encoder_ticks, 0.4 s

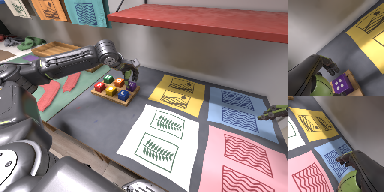R joints 101 77 -76 131 -90 75 -148, 382 -241 130, -1 0 -100, 91 42 -1, 96, tips 15 -12 123, 21 106 124, 4 106 125, -13 107 122, -28 104 102. L joints 88 69 -79 116 66 -73 48, 489 290 60, 0 -1 -100, -100 2 0, 49, tips 15 -15 124, 24 -79 126, 6 -79 126, -10 -40 66, -21 -39 59. Torso joints 275. Base. Head 25 45. Camera 94 35 426, 64 30 -71, 42 -91 0
3202,2923,1180,3541,1020,2904,366,96,15,-12,123,21,106,124,4,106,125,-13,107,122,-28,104,102,3045,2831,1151,3368,2803,1223,2597,49,15,-15,124,24,-79,126,6,-79,126,-10,-40,66,-21,-39,59,275,0,0,2048,2333,2561

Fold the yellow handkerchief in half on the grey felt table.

3202,2923,1180,3541,1020,2904,366,96,15,-12,123,21,106,124,4,106,125,-13,107,122,-28,104,102,3056,2749,1161,3337,2805,1198,2601,49,15,-15,124,24,-79,126,6,-80,126,-10,-40,65,-21,-39,60,275,0,0,2048,2333,2561
